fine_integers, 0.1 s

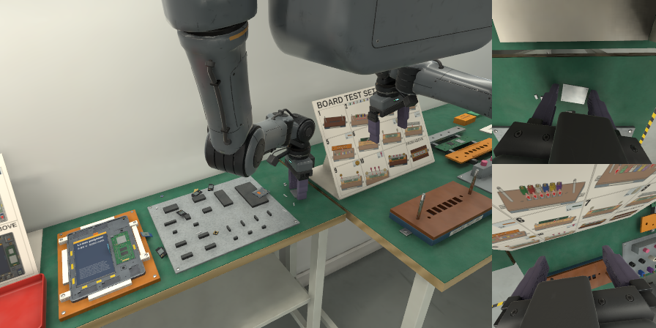R 239 -351 174, 1 -20 -98, -4 -98 20, 94. L 328 -97 6, 0 0 -100, -98 20 0, 52. Base. Camera -362 405 587, 78 -38 -49, -46 -89 -6
23866,-35061,17431,29349,-584,167,9400,32837,-9730,600,19890,-24315,1,5166,0,0,0

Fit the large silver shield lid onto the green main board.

23827,-35083,17451,29350,-585,164,9400,32744,-9768,600,19890,-24314,1,3666,11,8,0
